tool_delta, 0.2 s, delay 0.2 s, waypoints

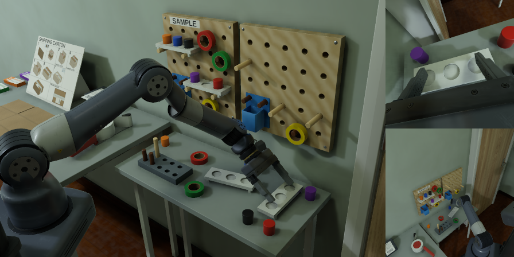R 204 745 931, 57 64 -52, -67 0 -74, 94. Camera 793, -4 48 87, 100 8 0

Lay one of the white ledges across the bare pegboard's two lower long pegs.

R488497510501500499500
